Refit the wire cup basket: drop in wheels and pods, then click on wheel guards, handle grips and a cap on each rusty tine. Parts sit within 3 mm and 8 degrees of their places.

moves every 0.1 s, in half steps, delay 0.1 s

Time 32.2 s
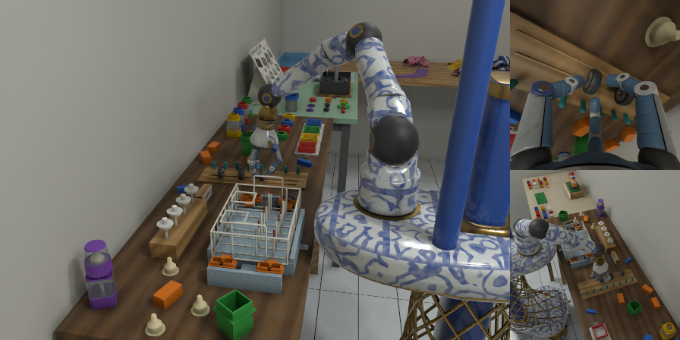C525 R504662606490599502402490518037t500474646i523513646m477514646e574554580

Rt500504500i496498500m503498500
Rt500504500i496498500m503498500
R500500500t500504500i496498500m504498500
Rt500504500i496498500m504498500
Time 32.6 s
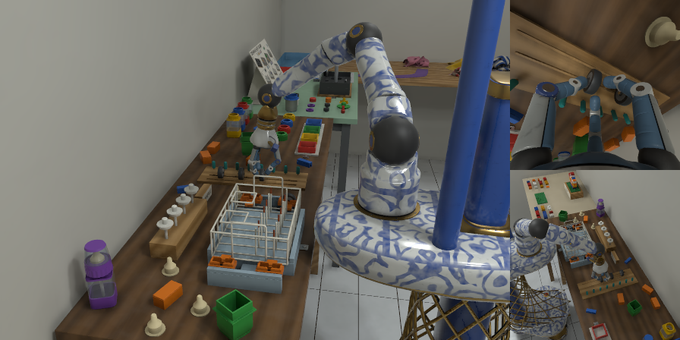C525 R504662606490599502402490518027t500479646i518511646m480512646e574554580

Rt500504500i496498500m504498500
Rt500504500i496497500m504498500
Rt500504500i496497500m504498500
Rt500501500i499499500m501499500
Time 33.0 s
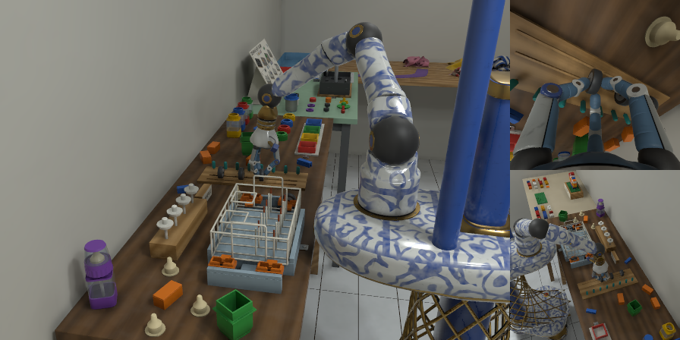C525 R504662606490599502402490518020t500483647i515509647m484510647e574554580

Rt500504498i496497497m504496497
hold
R500496500t500506498i495497498m505496498
R499478498500498500500t500505498i497498499m504496499
